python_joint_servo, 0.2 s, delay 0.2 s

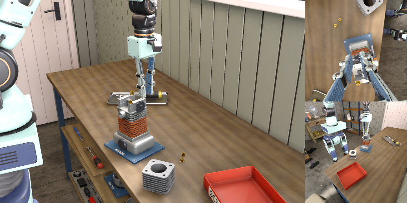R joints -4 27 21 109 -12 46 99, 461 161 254, 0 1 -100, -93 -37 0, 20. Torso joints 454. Base. Camera 97 -823 680, 33 85 -41, 93 -38 -3
arm.servo_j([-0.061, 0.478, 0.359, 1.902, -0.217, 0.798, 1.730])
arm.gripper.move(0.020)
torso.move(0.454)
base.move(0.000, 0.000, 0.000)

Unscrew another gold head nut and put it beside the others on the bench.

arm.servo_j([-0.232, 0.406, 0.248, 2.010, -0.135, 0.741, 2.254])
